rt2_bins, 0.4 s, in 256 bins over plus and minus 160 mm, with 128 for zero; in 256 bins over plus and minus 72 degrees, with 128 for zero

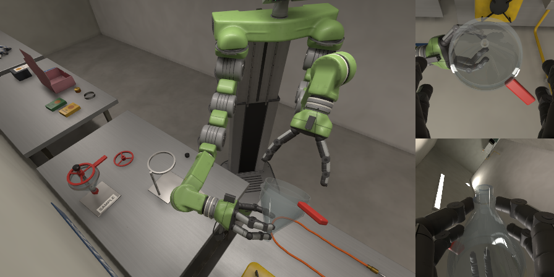R 737 -213 466, 46 89 0, -68 34 -65, 18, tips 19 -17 146, 18 17 146, -18 34 146, -18 -33 146. L 646 -138 600, 53 -39 -75, 65 75 7, 126, tips 18 74 147, 18 -74 147, -18 -74 147, -18 74 147. Base. Camera 957 -379 1073, -68 5 -73, 11 99 -4

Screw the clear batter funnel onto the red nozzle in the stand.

0 128 128 150 128 128 128 249 128 128 128 128 128 128 128 128 128 128 128 128 128 128 150 128 128 128 0 128 128 128 128 128 128 128 128 128 128 128 128 128 128 128
